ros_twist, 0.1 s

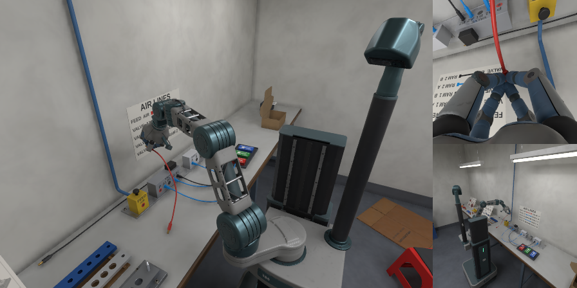R -7 -646 317, -18 -58 -80, 50 -75 43, 1, tips 0 -11 160, 16 0 159, 0 9 157, -8 0 158. Base. Camera 662 88 822, -76 -45 -47, -50 87 -1

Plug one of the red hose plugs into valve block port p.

twist: {linear: {x: 0.007, y: 0.063, z: -0.212}, angular: {x: -0.02, y: 0.01, z: 0.30}}
gripper: {position: 0.000}
thumb: {thumb_x: 0.000, thumb_y: 0.014, thumb_z: -0.019}
index: {index_x: -0.019, index_y: 0.000, index_z: -0.019}
middle: {middle_x: 0.000, middle_y: -0.022, middle_z: -0.023}
ring: {ring_x: 0.017, ring_y: 0.000, ring_z: -0.023}
cmd_vel: {linear: {x: 0.000, y: 0.000}, angular: {z: 0.00}}
